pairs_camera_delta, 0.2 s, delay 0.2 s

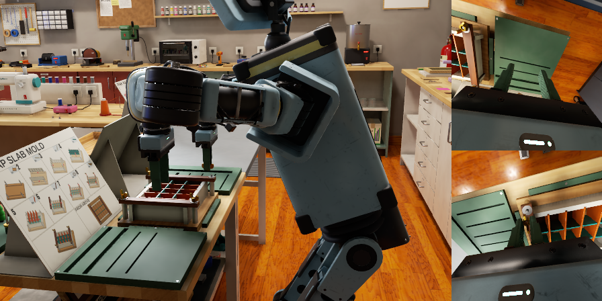R -58 47 1556, 2 96 27, -19 27 -95, 14. L -156 74 1162, 3 96 26, -19 26 -95, 50. Base. Camera 555, -2 -96 -26

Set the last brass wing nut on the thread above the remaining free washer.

R: position x=+4 y=+8 z=-2 rotation rx=-0.2 ry=+0.0 rz=-0.1 grip=-14 | L: position x=+0 y=+0 z=+0
